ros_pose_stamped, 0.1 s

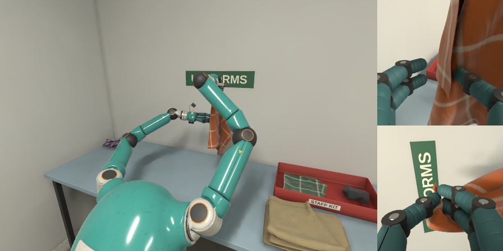R 619 -86 587, 98 -1 -21, -21 1 -98, 0, tips 0 -7 147, 12 5 148, -12 4 148. L 674 -14 377, 36 -92 -14, -93 -36 1, 34, tips 0 26 145, 12 -25 146, -12 -25 147. Base. Camera -417 -470 735, 83 46 -32, 48 -88 -3
right_pose: {position: {x: 0.6191, y: -0.0864, z: 0.5868}, orientation: {x: -0.545, y: 0.554, z: -0.445, w: 0.444}}
right_gripper: {position: 0.0000}
right_thumb: {thumb_x: 0.0000, thumb_y: -0.0072, thumb_z: 0.1466}
right_index: {index_x: 0.0115, index_y: 0.0050, index_z: 0.1476}
right_middle: {middle_x: -0.0115, middle_y: 0.0043, middle_z: 0.1481}
left_pose: {position: {x: 0.6740, y: -0.0139, z: 0.3769}, orientation: {x: 0.623, y: -0.425, z: 0.541, w: 0.373}}
left_gripper: {position: 0.0340}
left_thumb: {thumb_x: 0.0000, thumb_y: 0.0262, thumb_z: 0.1450}
left_index: {index_x: 0.0115, index_y: -0.0250, index_z: 0.1464}
left_middle: {middle_x: -0.0115, middle_y: -0.0247, middle_z: 0.1468}
base: {forward: 0.0000, left: 0.0000, turn_left: 0.000}

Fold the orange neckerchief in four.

right_pose: {position: {x: 0.6186, y: -0.0862, z: 0.5869}, orientation: {x: -0.545, y: 0.554, z: -0.445, w: 0.445}}
right_gripper: {position: 0.0001}
right_thumb: {thumb_x: 0.0000, thumb_y: 0.0094, thumb_z: 0.1387}
right_index: {index_x: 0.0115, index_y: -0.0080, index_z: 0.1415}
right_middle: {middle_x: -0.0115, middle_y: -0.0104, middle_z: 0.1413}
left_pose: {position: {x: 0.6760, y: -0.0153, z: 0.3766}, orientation: {x: 0.623, y: -0.424, z: 0.542, w: 0.372}}
left_gripper: {position: 0.0341}
left_thumb: {thumb_x: 0.0000, thumb_y: 0.0265, thumb_z: 0.1450}
left_index: {index_x: 0.0115, index_y: -0.0251, index_z: 0.1464}
left_middle: {middle_x: -0.0115, middle_y: -0.0248, middle_z: 0.1472}
base: {forward: 0.0001, left: 0.0002, turn_left: 0.000}
